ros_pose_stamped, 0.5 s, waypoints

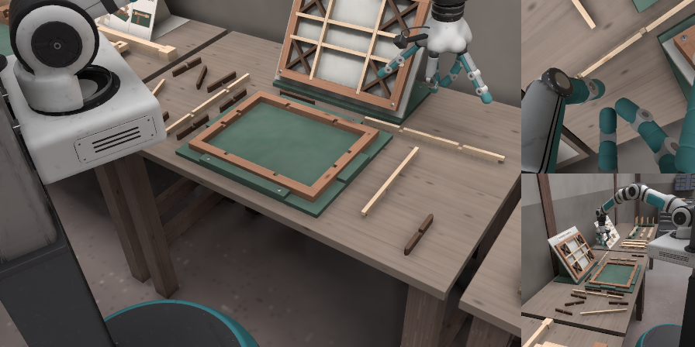R 760 -94 156, 0 0 -100, 90 43 0, 17, tips 0 -19 145, 112 -37 130, 9 12 145, -9 12 145, -112 -37 130. Base. Camera -15 -822 769, 33 70 -63, 87 -48 -8
pose: {position: {x: 0.7601, y: -0.0941, z: 0.1556}, orientation: {x: 0.535, y: 0.845, z: -0.001, w: 0.001}}
gripper: {position: 0.0168}
thumb: {thumb_x: 0.0000, thumb_y: -0.0186, thumb_z: 0.1448}
index: {index_x: 0.1119, index_y: -0.0365, index_z: 0.1300}
middle: {middle_x: 0.0088, middle_y: 0.0123, middle_z: 0.1449}
ring: {ring_x: -0.0092, ring_y: 0.0124, ring_z: 0.1450}
little: {little_x: -0.1119, little_y: -0.0365, little_z: 0.1300}
base: {forward: 0.0000, left: 0.0000, turn_left: 0.000}

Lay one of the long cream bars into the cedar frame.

pose: {position: {x: 0.7607, y: -0.0949, z: 0.0547}, orientation: {x: 0.535, y: 0.845, z: 0.000, w: 0.002}}
gripper: {position: 0.0223}
thumb: {thumb_x: 0.0000, thumb_y: -0.0190, thumb_z: 0.1470}
index: {index_x: 0.1124, index_y: -0.0370, index_z: 0.1285}
middle: {middle_x: 0.0110, middle_y: 0.0159, middle_z: 0.1467}
ring: {ring_x: -0.0111, ring_y: 0.0160, ring_z: 0.1468}
little: {little_x: -0.1124, little_y: -0.0370, little_z: 0.1285}
base: {forward: 0.0001, left: 0.0000, turn_left: 0.000}
